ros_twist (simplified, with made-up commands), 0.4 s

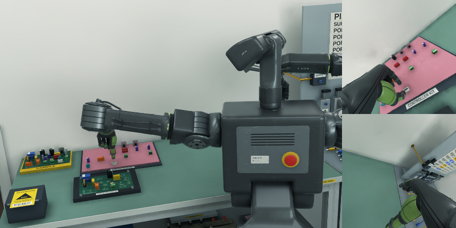R 459 -38 1053, 0 0 -100, 97 -26 0, 96, tips 15 -12 123, 21 106 124, 4 106 125, -13 107 122, -28 104 102. L 379 620 881, 0 0 -100, -94 -33 0, 9, tips 16 -30 125, 15 -64 126, 7 -44 74, -9 -40 66, -21 -39 59. Base. Camera -1204 83 1559, 94 17 -30, 15 -99 -7

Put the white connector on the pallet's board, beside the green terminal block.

right_twist: {linear: {x: 0.000, y: 0.000, z: 0.000}, angular: {x: 0.00, y: 0.00, z: 0.00}}
right_gripper: {position: 0.096}
right_thumb: {thumb_x: 0.000, thumb_y: 0.000, thumb_z: 0.000}
right_index: {index_x: 0.000, index_y: 0.000, index_z: 0.000}
right_middle: {middle_x: 0.000, middle_y: 0.000, middle_z: 0.000}
right_ring: {ring_x: 0.000, ring_y: 0.000, ring_z: 0.000}
right_little: {little_x: 0.000, little_y: 0.000, little_z: 0.000}
left_twist: {linear: {x: 0.002, y: 0.000, z: -0.046}, angular: {x: 0.00, y: 0.00, z: 0.00}}
left_gripper: {position: 0.008}
left_thumb: {thumb_x: 0.000, thumb_y: 0.000, thumb_z: 0.000}
left_index: {index_x: 0.000, index_y: 0.000, index_z: 0.000}
left_middle: {middle_x: 0.000, middle_y: 0.000, middle_z: 0.000}
left_ring: {ring_x: 0.000, ring_y: 0.000, ring_z: 0.000}
left_little: {little_x: 0.000, little_y: 0.000, little_z: 0.000}
cmd_vel: {linear: {x: 0.000, y: 0.000}, angular: {z: 0.000}}
